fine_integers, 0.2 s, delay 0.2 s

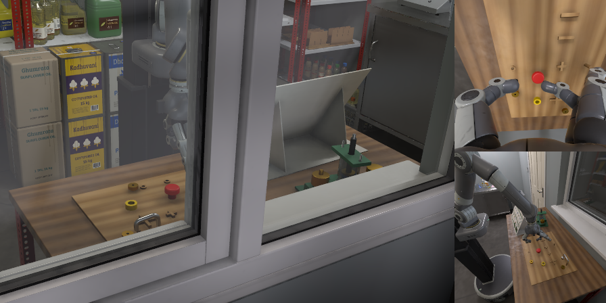R 524 -229 941, 2 0 -100, 100 -9 2, 40, tips 0 -33 158, 30 116 165, 0 30 160, -30 125 156. Base. Camera 1800 -945 1641, -75 51 -43, 54 84 6
52405,-22923,94060,23107,21117,236,3972,0,-3256,15764,3034,11564,16466,0,3046,16020,-3034,12462,15649,0,0,0

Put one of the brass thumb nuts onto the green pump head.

48523,-30414,90468,25550,17778,262,3963,0,-3296,15809,3034,12099,15981,0,3036,16028,-3034,12455,15657,2,0,0
